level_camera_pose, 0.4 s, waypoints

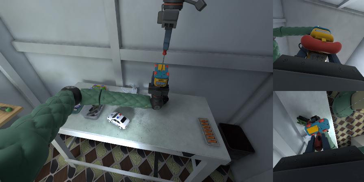R 122 144 466, 0 100 2, -30 2 -95, 22. L 123 294 488, 0 -100 -1, -99 0 16, 57. Base. Head 9 39. Camera 689, 0 64 77, 100 0 0
R530536366500600502470502405022 L531574372500400499401500516057 B500500500 E500500

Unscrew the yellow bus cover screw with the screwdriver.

R530537367500600501557501418000 L531573372500400500401500516047
